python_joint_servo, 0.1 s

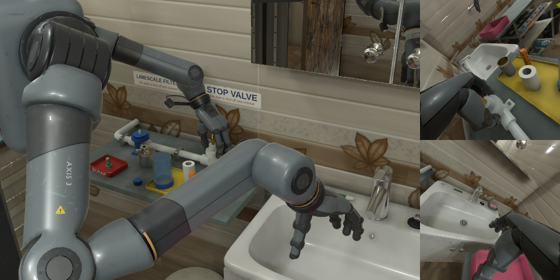R joints -32 35 15 131 38 -63 4, 389 -424 217, 1 1 -100, 100 0 1, 96, tips 17 -13 122, 29 106 123, 6 107 125, -18 107 121. L joints 45 47 -68 73 106 -44 -68, 569 185 68, 2 1 -100, -18 98 0, 38, tips 18 -19 124, 26 -74 125, 6 -73 124, -14 -43 56. Torso joints 910. Base. Camera -157 -917 819, 48 74 -48, 82 -56 -5
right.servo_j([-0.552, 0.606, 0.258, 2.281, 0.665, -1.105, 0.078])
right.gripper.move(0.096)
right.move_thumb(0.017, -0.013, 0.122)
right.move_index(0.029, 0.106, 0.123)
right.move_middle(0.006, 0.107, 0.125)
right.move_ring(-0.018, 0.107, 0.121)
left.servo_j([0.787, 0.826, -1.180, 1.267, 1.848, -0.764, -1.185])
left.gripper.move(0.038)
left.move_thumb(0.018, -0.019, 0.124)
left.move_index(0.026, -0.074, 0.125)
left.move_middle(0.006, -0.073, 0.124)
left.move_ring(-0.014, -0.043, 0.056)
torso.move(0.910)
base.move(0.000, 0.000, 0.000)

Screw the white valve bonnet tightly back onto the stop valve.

right.servo_j([-0.553, 0.605, 0.257, 2.282, 0.663, -1.104, 0.078])
left.servo_j([0.805, 0.770, -1.141, 1.165, 1.892, -0.913, -1.375])
left.gripper.move(0.023)
left.move_thumb(0.018, -0.044, 0.118)
left.move_index(0.025, -0.061, 0.122)
left.move_middle(0.006, -0.061, 0.120)
left.move_ring(-0.013, -0.043, 0.056)
